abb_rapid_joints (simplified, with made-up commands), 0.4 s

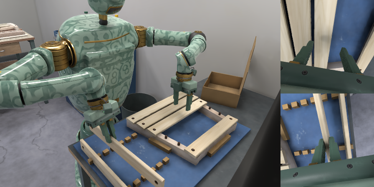R joints 98 67 -89 138 -140 97 45, 433 -247 124, 34 4 -94, -3 -100 -5, 11. L joints 103 36 -92 111 -125 100 -57, 486 117 121, 11 -7 -99, 97 -19 12, 64. Torso joints 253. Base. Camera 867 -571 605, -59 64 -49, 72 69 2
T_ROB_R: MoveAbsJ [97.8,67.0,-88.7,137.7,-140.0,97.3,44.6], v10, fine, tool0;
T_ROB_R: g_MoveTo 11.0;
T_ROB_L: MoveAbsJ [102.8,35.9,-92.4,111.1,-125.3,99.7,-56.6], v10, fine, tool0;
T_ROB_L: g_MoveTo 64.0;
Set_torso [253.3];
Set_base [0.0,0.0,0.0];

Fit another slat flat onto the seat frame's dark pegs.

T_ROB_R: MoveAbsJ [96.7,61.5,-83.8,129.3,-123.1,86.1,37.1], v200, fine, tool0;
T_ROB_R: g_MoveTo 0.0;
T_ROB_L: MoveAbsJ [103.6,39.3,-89.4,116.9,-127.8,92.9,-60.3], v100, fine, tool0;
Set_base [0.1,0.1,0.0];
